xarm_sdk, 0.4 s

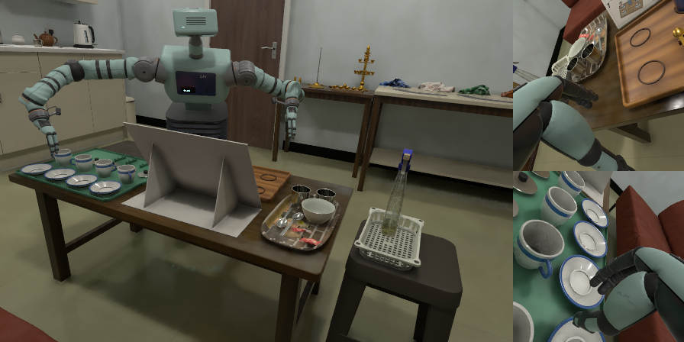R 554 -515 96, 1 2 -100, 78 63 2, 34, tips 13 15 105, 18 62 106, 3 62 105. L 450 419 165, 0 0 -100, -100 0 0, 81, tips 13 11 103, 18 -89 104, 3 -89 105. Base. Camera 1774 108 497, -92 12 -36, 11 99 6
right.set_servo_cartesian([554.1, -515.1, 96.4, 178.8, -0.3, 128.9])
right.set_gripper_position(363)
right.move_thumb(13.1, 15.2, 104.6)
right.move_index(17.7, 62.3, 106.1)
right.move_middle(3.4, 62.1, 105.2)
left.set_servo_cartesian([450.1, 419.1, 165.3, 179.8, 0.1, -90.2])
left.set_gripper_position(850)
left.move_thumb(12.6, 10.7, 103.1)
left.move_index(17.8, -89.3, 104.2)
left.move_middle(3.4, -89.4, 105.4)
base.move(0.0, 0.0, 0.0)

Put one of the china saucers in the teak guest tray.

right.set_servo_cartesian([566.1, -569.8, 79.8, 180.0, 0.2, 120.7])
right.set_gripper_position(850)
right.move_thumb(13.0, -14.2, 101.5)
right.move_index(17.8, 91.0, 102.8)
right.move_middle(3.4, 93.3, 103.3)
left.set_servo_cartesian([450.1, 419.0, 165.3, 179.8, 0.1, -90.2])
left.move_thumb(12.5, 10.1, 103.2)
left.move_index(17.7, -88.7, 104.3)
left.move_middle(3.4, -89.5, 105.3)
